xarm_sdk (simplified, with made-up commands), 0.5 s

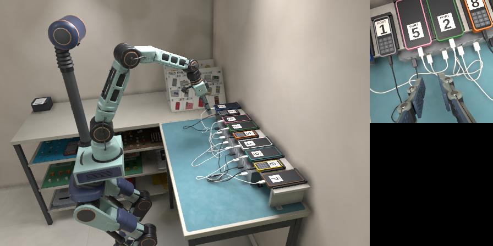R 599 145 211, 35 -2 -94, -4 -100 0, 28. Base. Camera 191 -1113 871, 18 85 -49, 97 -23 -4
arm.set_servo_cartesian([598.6, 145.0, 210.5, 179.9, -20.3, -2.2])
arm.set_gripper_position(173)
base.move(0.0, 0.0, 0.0)

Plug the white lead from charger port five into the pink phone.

arm.set_servo_cartesian([530.5, 129.1, 227.0, 179.9, -20.1, -2.3])
base.move(0.2, 0.0, 0.0)
